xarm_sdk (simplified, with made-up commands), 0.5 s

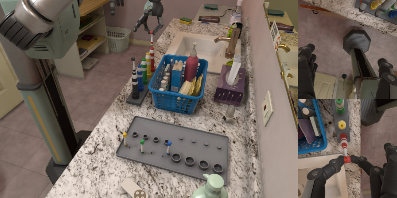R 489 133 255, -9 2 -100, -96 27 9, 6, tips 0 -13 144, 23 81 144, 0 12 146, -23 86 142. L 301 207 345, 0 0 -100, 0 -100 0, 126, tips 0 76 145, 23 -74 147, 0 -74 147, -23 -74 147. Base. Camera 539 -893 670, -5 76 -64, 100 6 0
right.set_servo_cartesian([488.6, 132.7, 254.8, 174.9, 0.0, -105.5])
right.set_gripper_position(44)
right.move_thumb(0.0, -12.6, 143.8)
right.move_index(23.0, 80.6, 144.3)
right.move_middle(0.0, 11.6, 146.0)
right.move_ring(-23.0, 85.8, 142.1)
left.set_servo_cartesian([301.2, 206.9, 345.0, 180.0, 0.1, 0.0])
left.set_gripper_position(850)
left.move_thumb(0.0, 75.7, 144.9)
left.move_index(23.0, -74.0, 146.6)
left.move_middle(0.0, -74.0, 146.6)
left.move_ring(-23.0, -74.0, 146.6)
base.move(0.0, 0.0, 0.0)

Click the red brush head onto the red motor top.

right.set_servo_cartesian([492.1, 132.4, 236.2, 172.0, -0.1, -105.5])
right.set_gripper_position(0)
right.move_thumb(0.0, 15.2, 126.7)
right.move_index(23.0, 80.2, 144.5)
right.move_middle(0.0, -30.8, 115.3)
right.move_ring(-23.0, 89.4, 139.4)
left.set_servo_cartesian([300.7, 207.2, 345.0, 180.0, 0.1, 0.0])
base.move(0.1, -0.1, 0.0)
